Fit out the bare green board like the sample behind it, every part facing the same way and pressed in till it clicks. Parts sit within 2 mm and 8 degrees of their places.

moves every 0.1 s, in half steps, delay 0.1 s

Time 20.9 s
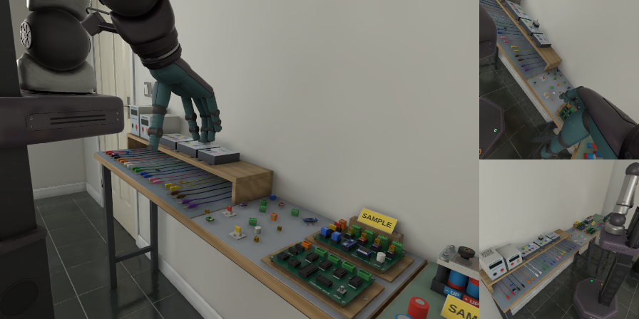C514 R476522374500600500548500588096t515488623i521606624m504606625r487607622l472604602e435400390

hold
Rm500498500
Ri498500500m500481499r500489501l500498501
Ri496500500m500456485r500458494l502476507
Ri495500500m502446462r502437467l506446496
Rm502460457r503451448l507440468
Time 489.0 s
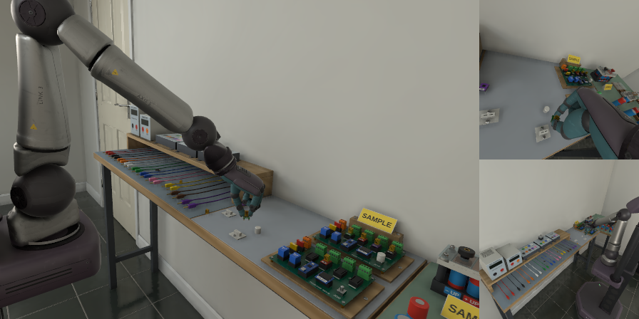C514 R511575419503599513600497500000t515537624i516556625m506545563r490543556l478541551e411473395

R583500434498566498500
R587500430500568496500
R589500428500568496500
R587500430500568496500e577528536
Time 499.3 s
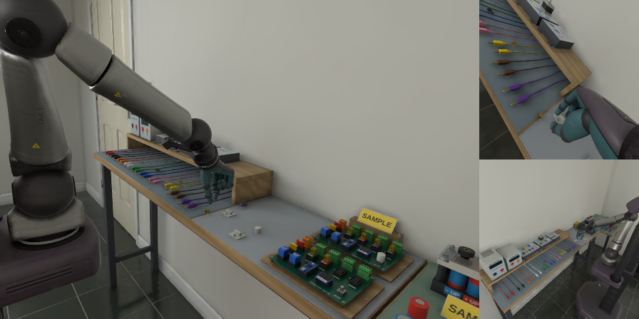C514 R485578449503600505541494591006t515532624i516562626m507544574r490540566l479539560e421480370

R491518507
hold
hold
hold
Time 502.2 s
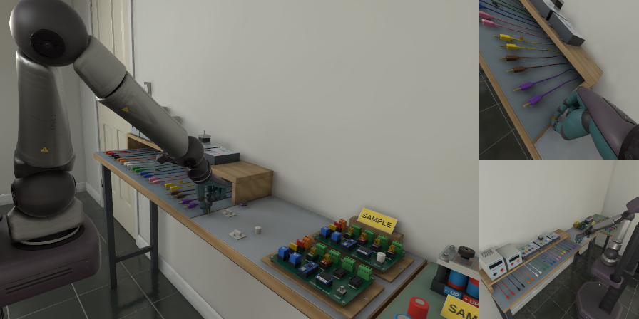C514 R482588452503600506540493591000t515536624i516555625m507544571r490540563l479539557e428483370

Rt501512496m500500497r500500497l500500498
hold
Rm500500497r500501497l500500498
R502496500
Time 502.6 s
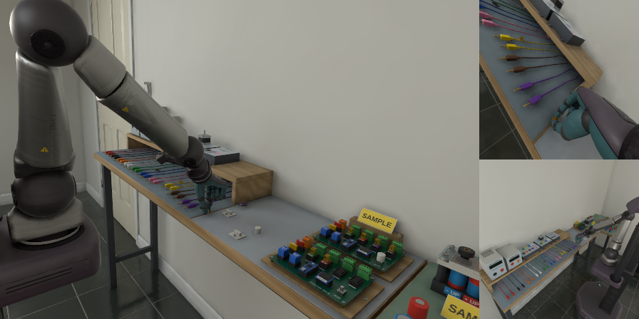C514 R482588452503600506540493591000t515536624i516555625m507544567r491540559l479540554e428483370

R512480505500508500500m500500497l500501498
R525464514500518500500
R542462526498534502500m500501498r499501499l500501499
R559468536498548502500
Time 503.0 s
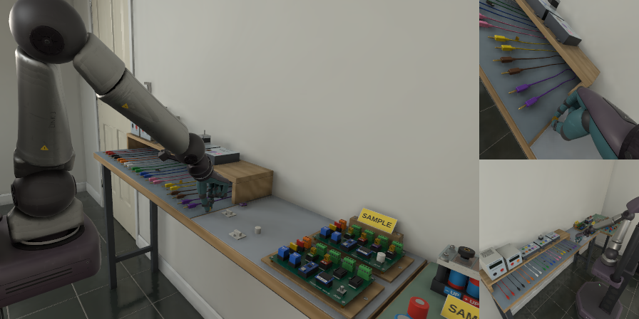C514 R484585453503600506544493589000t515536624i516555625m507544564r491541557l479541552e426481372

R565478538500552500500e486474607
R559484536500548498500r500502499l500501499e491484594
R551490529500542500500
R548492527500538500500
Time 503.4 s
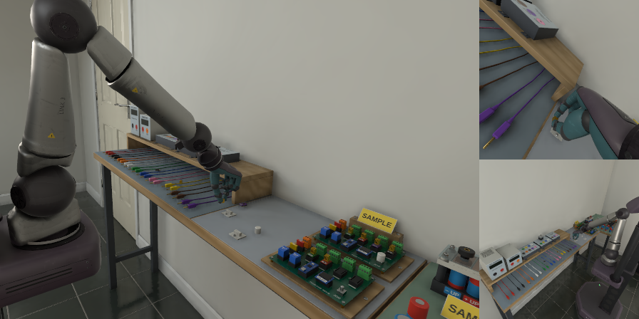C514 R494581459504600504568494573000t515536624i516555625m507545563r490542556l478541551e423476390

R546492527500538498500
R546494527500538498500e496500580
R544496526500538498500e501504576
R542504524502536500500e505508573
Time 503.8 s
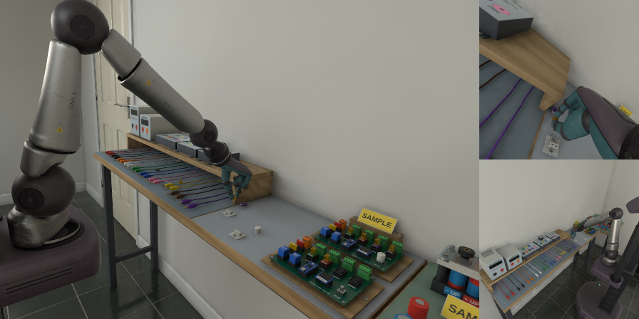C514 R503580464504600503583495556000t515536624i516555625m507545563r490543556l478542551e423475404

R532510519502528498500
R521514510500516498500
R508512503500508498500
hold
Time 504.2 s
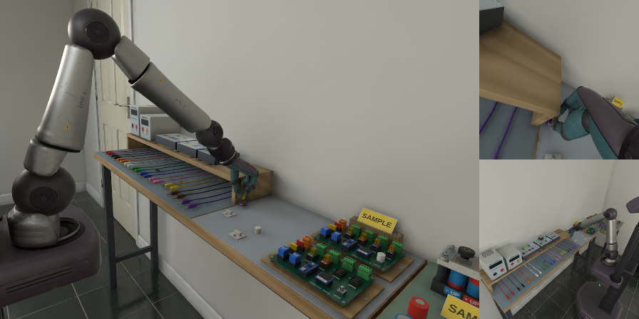C514 R509582468505600503591494541000t515536624i516555625m507545563r490543556l478542551e424477415

hold
R500500498
hold
hold
hold
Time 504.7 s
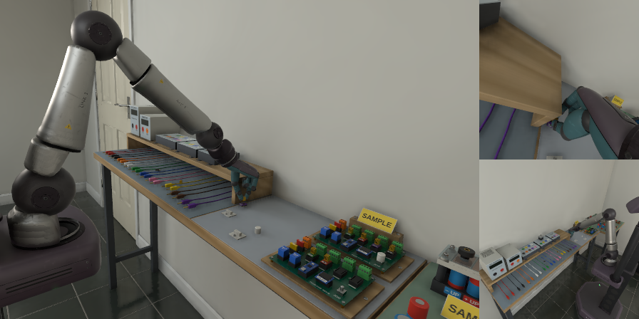C514 R509583468506600503592493539000t515536624i516555625m507545563r490543556l478542551e424477417

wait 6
R500504498500506498500
R500508500500514496500t502513496
R498508500500514496500
R498506500500510496500
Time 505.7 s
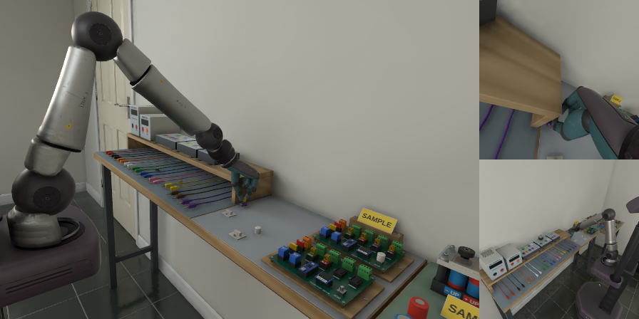C514 R510583468507600503593493536000t515536624i516555625m507545563r490543556l478542551e423477420

R500504498500506498500
R500506498
R500506498
hold
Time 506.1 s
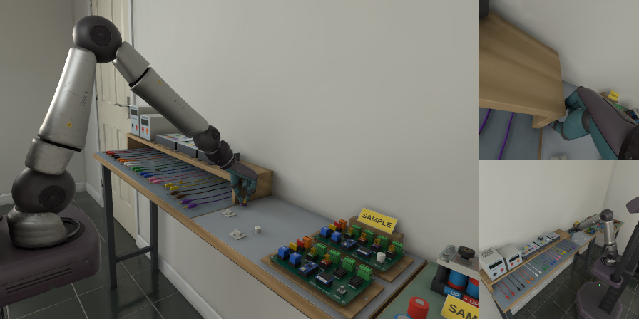C514 R510585468508600503594491532000t515536624i516555625m507545563r490543556l478542551e421478424

R498502498
hold
hold
Rt502509497i502490497
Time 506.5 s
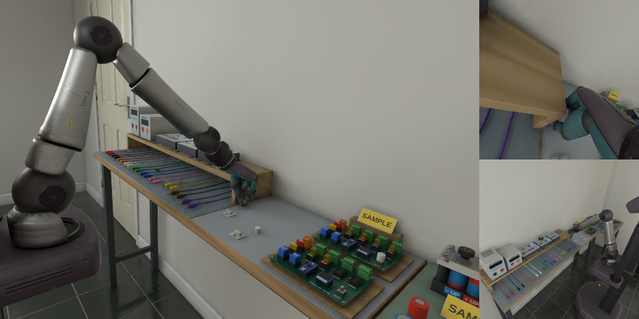C514 R510585468508600503594491532000t515536624i516555625m507545563r490543556l478542551e421478425

R500498498t501503499i501497499
Rt500499500i500501500
Rt500497500i499503500
Rt500497500i499503500
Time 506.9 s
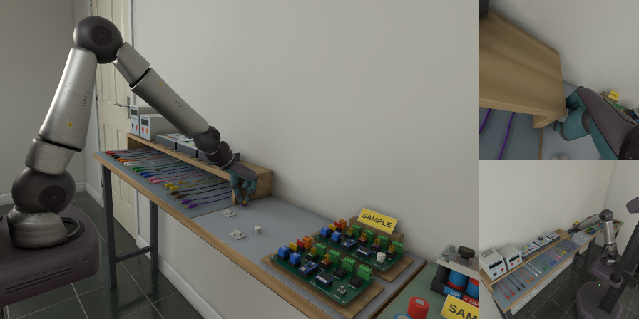C514 R510585468508600503594491532001t515535624i516556626m507545563r490543556l478542551e421478425

hold
Rt500499500i500503500m500500502r500499502l500499501
R498496498m500497504r500496504l501497503
R498484498m500500505r500499505l500499504
R498474498502498500500t500504501i500495500m499499509r500499509l501498508
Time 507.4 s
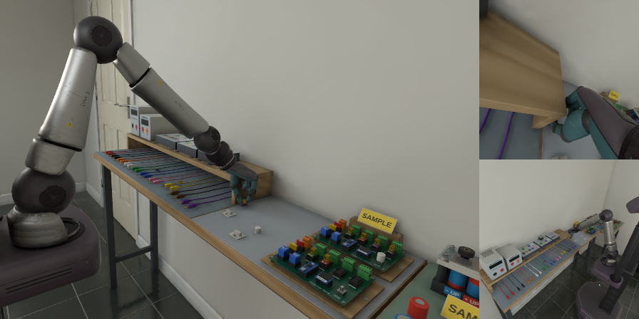C514 R510585468508600503594491532004t515533624i516560626m507544565r490542558l478541552e421478424

R500476498500492502500
R500486498498482504500t500504500i500494500r500499504
R502496498497474506500t500506500i501494500
R502498500497472506500
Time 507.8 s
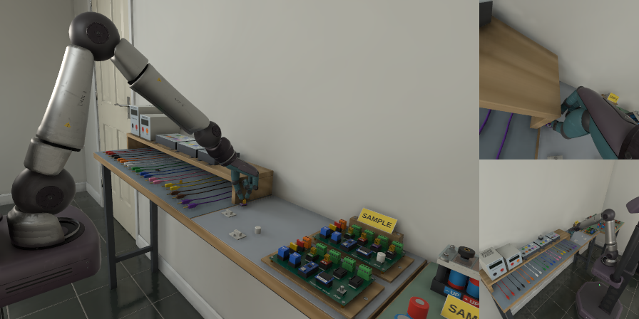C514 R509582468507600502593493536000t515536625i516555626m506543573r490540566l479539560e422477419

R502498498497474506500t500505500
R500498500500478504500t501504499i501495499
R500498500500484504500t501505498i501495498m500500498r500500498l500501498
R500498500500490502500t501505498r500500497
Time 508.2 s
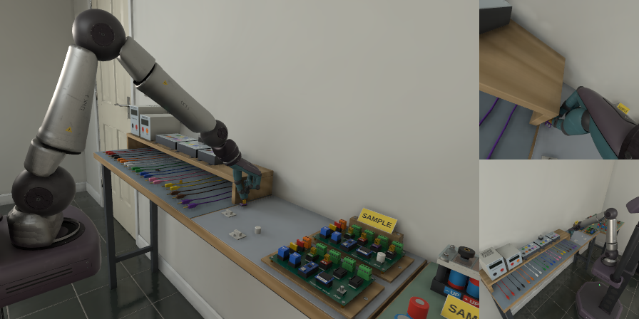C514 R510582468503600501586496550000t515540625i517551626m506543574r490540566l479539560e428477410

Rt500505498m501500497r500500497l500500497
R498498498m501500497r500501498l500500498
Rr500501498l500501498
Rm500501498
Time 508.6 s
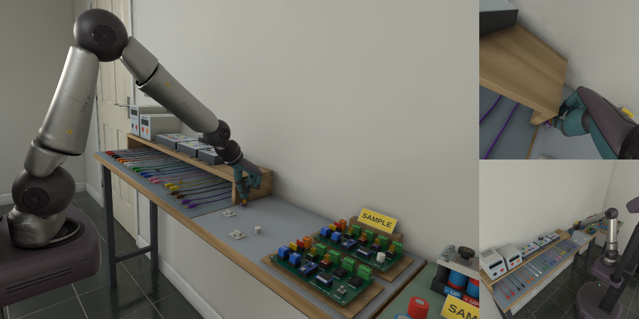C514 R510582468502600501584497554000t515540624i517551625m507543570r490540563l479539557e430478408

Rr500500499
Rr500500499
hold
Rt501504499i501496499
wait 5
R498504500500506500500
R496506500500512500500t500503498
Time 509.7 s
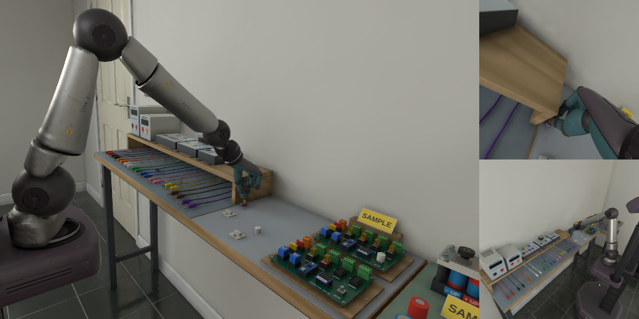C514 R510581468502600501584497554000t515540624i518551626m507544568r490541561l478540555e430478408

R496508500500512500500
R498508498
R498508498
R498508498500502502500i500497499
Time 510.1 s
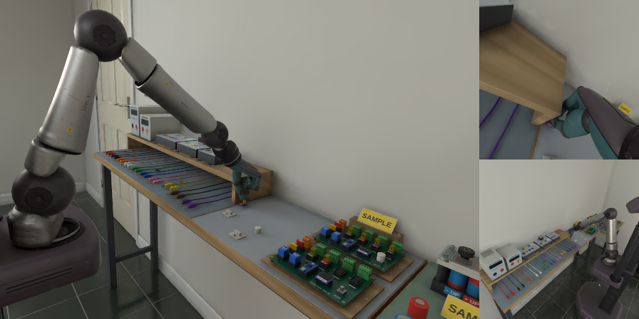C514 R510583468502600501587497549000t515539624i518551625m507544568r490541561l478540555e428478411

R498510498
R498512496500498502500t500505499i500497499
R496512496500490502500
R496510496500484502500i500497499
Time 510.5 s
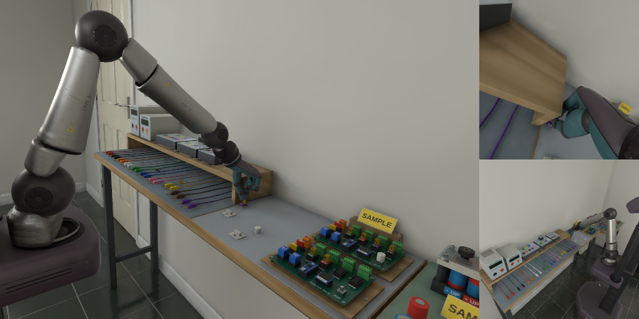C514 R510583468502600501587497548000t515539624i518550625m507544568r490541561l478540555e429478412

R496510496500486502500
Rt501506499i500496499
hold
hold
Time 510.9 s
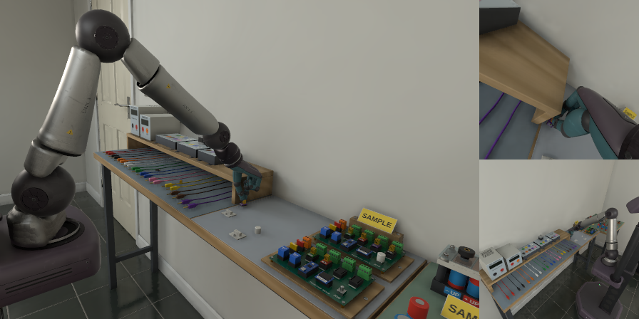C514 R509583468502600502584497555000t515539624i517550625m507544568r490541561l478540555e431478408

R498510496
Rt501505499i501497499m500500501r500500501
Rl501499501
Rt501504499i500498500m500499502r500500502
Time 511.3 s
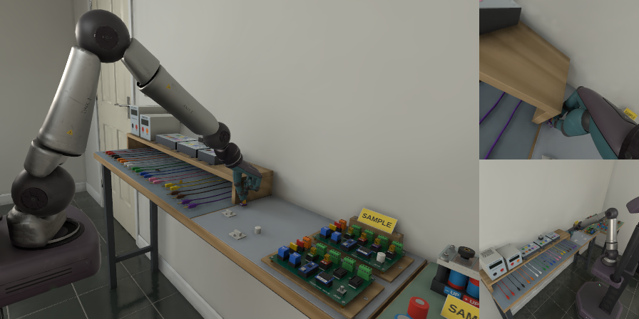C514 R509583468502600502583497555000t515539625i517550625m507544569r490541561l478540555e431478407

Ri499500500m500499503r500500502l500499502
Rt501506498i500497499
Rt501507498i501495498m500501500r499500500l500501500
Rm500501498r500500498l500501499
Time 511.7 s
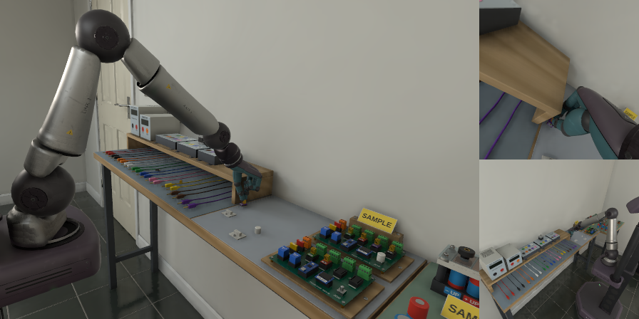C514 R509583468502600502583498555000t515540625i517551625m507543572r490541563l479539557e431478407

hold
Rm500500498l500500498
hold
hold
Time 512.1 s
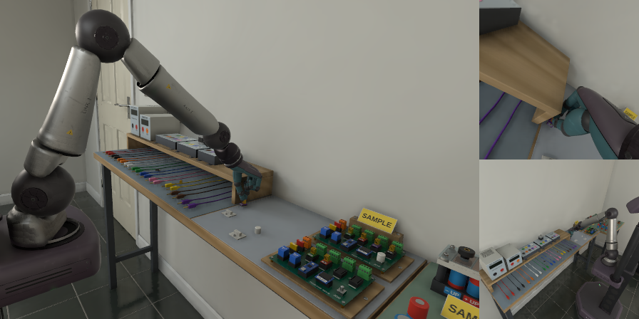C514 R509583468502600502583497555000t514540624i517551625m507544569r490541561l478540556e431478407

Rm500500499r499501499
R501512494
R499516494
R499518494
hold
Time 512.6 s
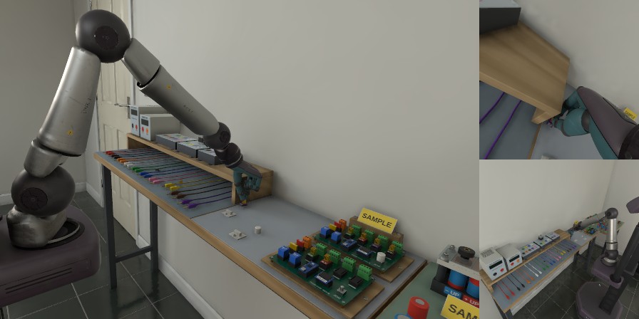C514 R510583468502600502583497555000t515540624i517551625m507544568r490541561l478540555e431478407

R499518494498500502500
hold
hold
hold
hold
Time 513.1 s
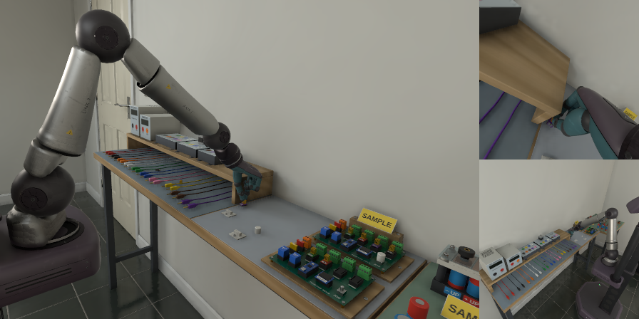C514 R510583468502600502583497555000t515540624i517551625m507544568r490542561l478540555e431479408

hold
R499520494498502502500
R499524494498504502500
R497526494498506504500
R497530492
hold
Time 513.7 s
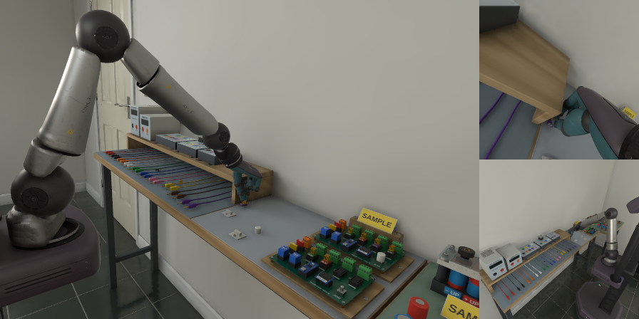C514 R510584468502600502584497554000t514540624i517551625m507544568r490542561l478540555e431478409

hold
hold
hold
hold
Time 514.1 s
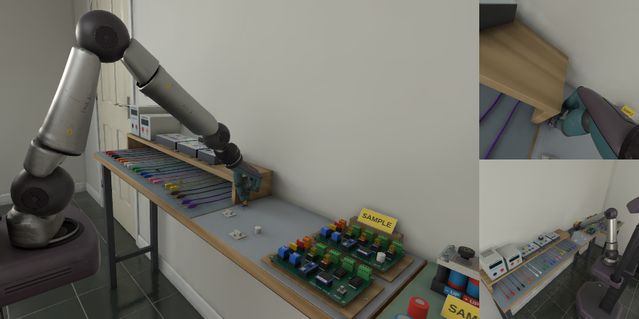C514 R510584468502600502585497553000t514540624i517550625m507544568r490542561l478540555e431478409

hold
hold
hold
R496518498498500502500
R498506498500500502500
